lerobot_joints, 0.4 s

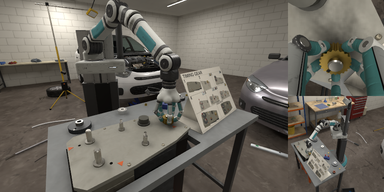R joints -36 59 72 0 49 -61, 591 392 76, 0 0 -100, -12 99 0, 46, tips 0 -30 146, 27 -9 145, 18 25 146, -19 26 146, -31 -9 146. Torso joints 745. Base. Camera 1139 197 385, -93 14 -33, 16 99 -2
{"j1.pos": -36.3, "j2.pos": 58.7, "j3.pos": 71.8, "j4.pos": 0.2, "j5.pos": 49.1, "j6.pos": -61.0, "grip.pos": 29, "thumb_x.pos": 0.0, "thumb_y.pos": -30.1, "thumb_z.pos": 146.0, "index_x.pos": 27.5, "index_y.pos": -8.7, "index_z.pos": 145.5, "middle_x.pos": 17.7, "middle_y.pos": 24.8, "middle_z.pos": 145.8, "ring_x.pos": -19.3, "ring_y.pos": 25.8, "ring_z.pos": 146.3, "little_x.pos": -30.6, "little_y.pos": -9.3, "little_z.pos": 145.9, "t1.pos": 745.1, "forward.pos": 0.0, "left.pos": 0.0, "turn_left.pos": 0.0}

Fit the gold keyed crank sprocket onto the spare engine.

{"j1.pos": -36.3, "j2.pos": 58.7, "j3.pos": 71.6, "j4.pos": 0.3, "j5.pos": 49.1, "j6.pos": -61.0, "grip.pos": 31, "thumb_x.pos": 0.0, "thumb_y.pos": -32.4, "thumb_z.pos": 145.6, "index_x.pos": 28.6, "index_y.pos": -8.8, "index_z.pos": 145.6, "middle_x.pos": 19.0, "middle_y.pos": 26.2, "middle_z.pos": 145.6, "ring_x.pos": -20.5, "ring_y.pos": 27.3, "ring_z.pos": 146.2, "little_x.pos": -31.7, "little_y.pos": -9.3, "little_z.pos": 146.1, "t1.pos": 745.5, "forward.pos": -0.1, "left.pos": 0.1, "turn_left.pos": 0.0}
